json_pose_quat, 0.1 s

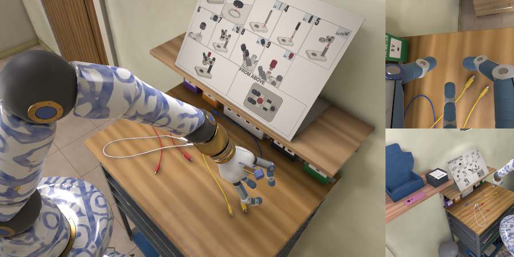R 586 -142 984, 50 -41 -76, -80 13 -59, 44, tips 0 -31 146, 26 15 146, -26 15 146. Camera 259 -422 1655, 30 60 -75, 90 -44 0
{"arm": {"position": [0.586, -0.142, 0.984], "rotation": [0.077, -0.568, 0.748, -0.334], "gripper": 0.044, "thumb": [0.000, -0.031, 0.146], "index": [0.026, 0.015, 0.146], "middle": [-0.026, 0.015, 0.146]}}

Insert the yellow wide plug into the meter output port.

{"arm": {"position": [0.578, -0.132, 0.955], "rotation": [0.055, -0.417, 0.841, -0.341]}}
